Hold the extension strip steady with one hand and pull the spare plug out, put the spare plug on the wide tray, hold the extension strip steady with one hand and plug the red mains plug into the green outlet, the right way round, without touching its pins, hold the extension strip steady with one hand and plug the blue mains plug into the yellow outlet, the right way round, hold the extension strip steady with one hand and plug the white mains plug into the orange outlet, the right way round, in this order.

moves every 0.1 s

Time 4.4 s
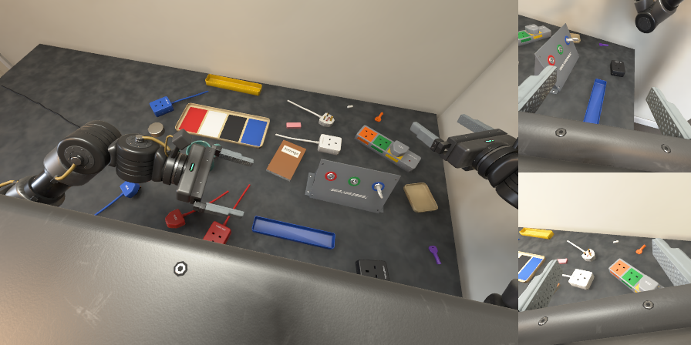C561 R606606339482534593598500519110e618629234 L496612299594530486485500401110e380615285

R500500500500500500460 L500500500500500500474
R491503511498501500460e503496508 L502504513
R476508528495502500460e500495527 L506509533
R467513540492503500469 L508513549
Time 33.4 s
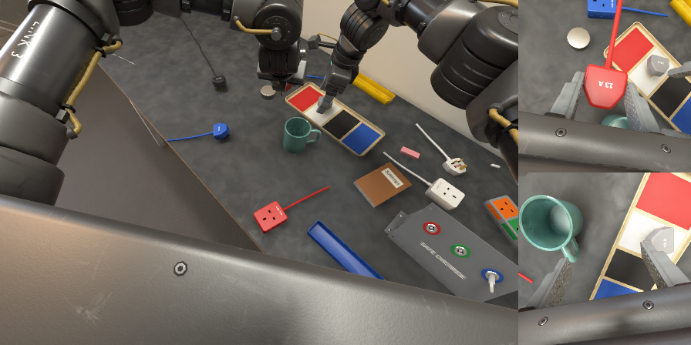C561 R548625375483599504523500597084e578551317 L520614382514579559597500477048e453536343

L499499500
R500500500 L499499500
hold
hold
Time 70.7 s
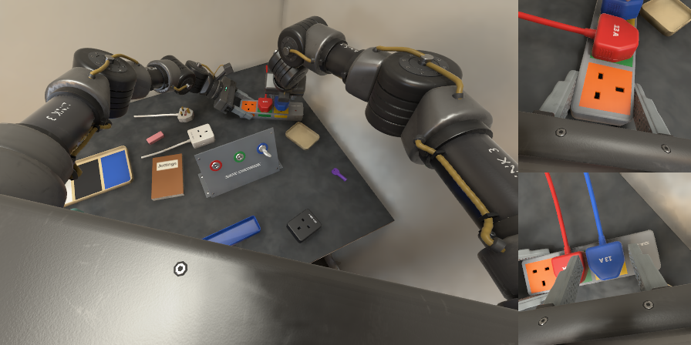C561 R522639395505587550600500491057e558565317 L496655396581558494493500400061e427580340

R500502501499500500460
R500501501500500500460
R500501502500500500463
hold
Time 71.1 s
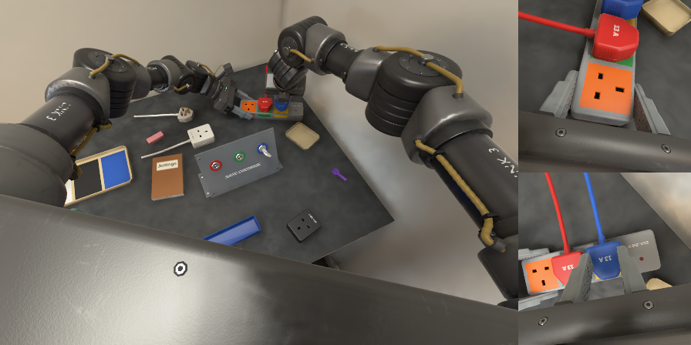C561 R522639395505587549600500491024e558565317 L496655396581558494493500400061e427580340

hold
R500502501
R500506501
R500510501
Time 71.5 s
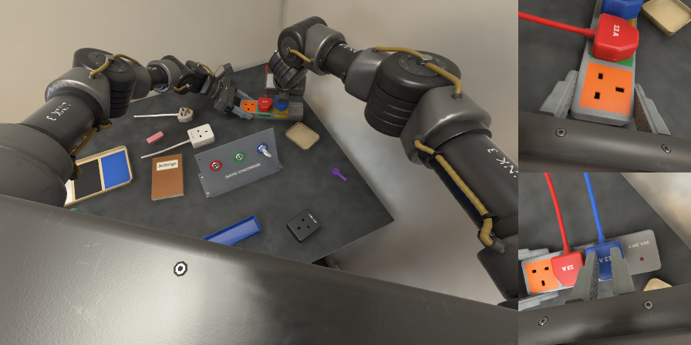C561 R522640395505587549600500491016e558565317 L496655396581558494493500400061e427580340

R500510501
R500508501
R500510501499500500500
R501511501
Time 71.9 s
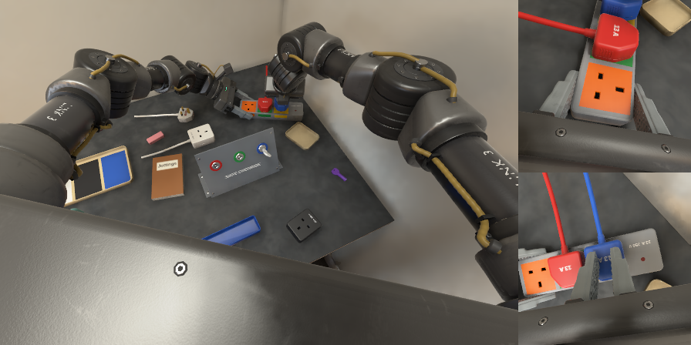C561 R522642395505587550600500491016e557567316 L496655396581558494493500400061e427580340

R501512501498500500500
R501514501
R501516501
R501517501498500500500
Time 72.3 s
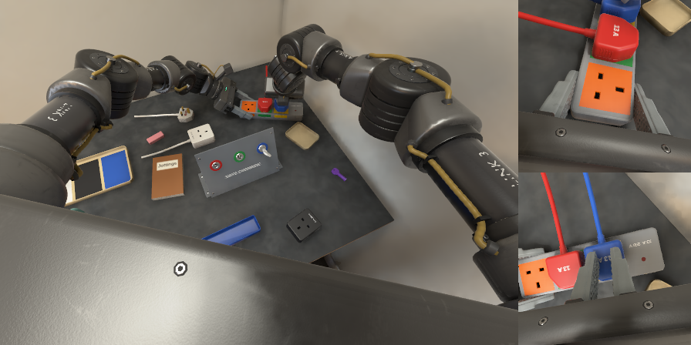C561 R522643396505587549600500491016e556567317 L496656396581558494493500400061e428581340

R501518501
R501518502498500500500
R502518502
R502521502498500500500
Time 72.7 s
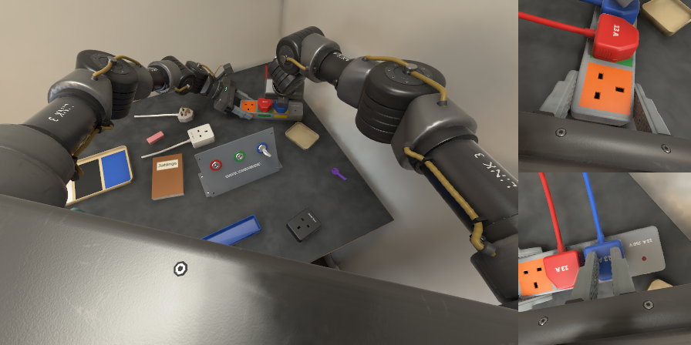C561 R522644396505587548600500491016e555568317 L496656396581558494493500400061e428581341

hold
hold
R502514502 L500505500499500501500
R502506502499500500500 L500502501500500500523
